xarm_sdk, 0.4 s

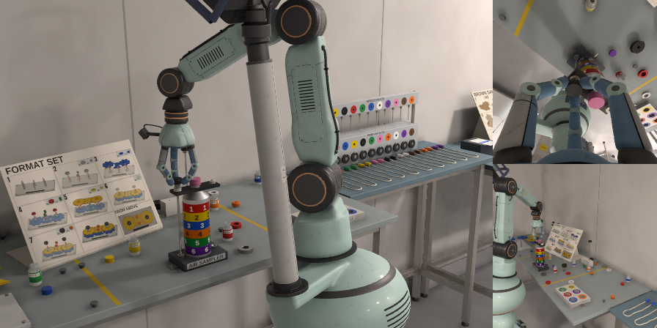R 313 128 1093, 1 5 -100, -6 -100 -5, 21, tips 0 -20 146, 16 8 145, -16 9 145. Base. Camera -763 1106 1539, 63 -73 -27, -76 -65 -2
arm.set_servo_cartesian([312.6, 128.4, 1093.1, -177.3, -0.3, -3.6])
arm.set_gripper_position(126)
arm.move_thumb(0.0, -19.7, 146.0)
arm.move_index(16.1, 7.7, 145.0)
arm.move_middle(-15.7, 8.7, 144.8)
base.move(0.0, 0.0, 0.0)

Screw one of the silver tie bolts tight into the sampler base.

arm.set_servo_cartesian([311.5, 128.7, 1094.0, -177.9, 1.5, -51.3])
arm.set_gripper_position(36)
arm.move_thumb(0.0, -10.0, 142.0)
arm.move_index(3.7, 2.6, 138.9)
arm.move_middle(-7.0, -0.7, 139.8)
base.move(0.1, -0.2, 0.0)
